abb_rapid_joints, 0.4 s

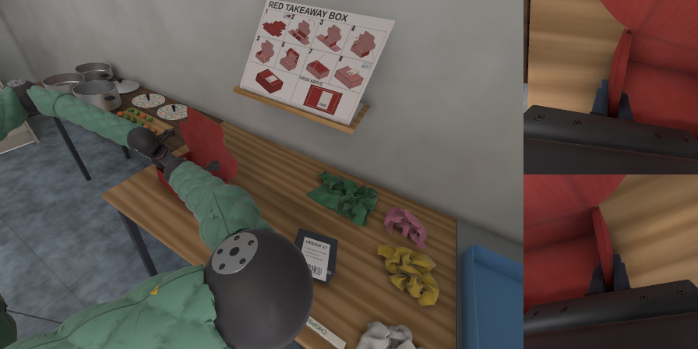R joints 122 33 -125 118 -110 61 -88, 763 -90 831, 53 -2 -85, -3 -100 1, 10. L joints 98 45 -98 119 63 -77 76, 771 135 823, 52 -1 -85, -3 -100 0, 9. Torso joints 443. Base. Camera 395 -571 1475, 60 45 -66, 66 -75 8
T_ROB_R: MoveAbsJ [121.6,32.9,-125.4,118.5,-109.8,60.5,-87.5], vmax, fine, tool0;
T_ROB_R: g_MoveTo 9.6;
T_ROB_L: MoveAbsJ [97.6,45.3,-97.6,118.6,62.8,-76.5,76.2], vmax, fine, tool0;
T_ROB_L: g_MoveTo 9.2;
Set_torso [442.8];
Set_base [0.0,0.0,0.0];

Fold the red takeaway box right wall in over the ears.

T_ROB_R: MoveAbsJ [119.8,32.3,-126.0,118.2,-111.7,60.3,-85.5], vmax, fine, tool0;
T_ROB_R: g_MoveTo 27.8;
T_ROB_L: MoveAbsJ [97.3,45.3,-97.9,118.8,61.7,-75.9,76.3], vmax, fine, tool0;
T_ROB_L: g_MoveTo 27.3;
Set_torso [440.9];
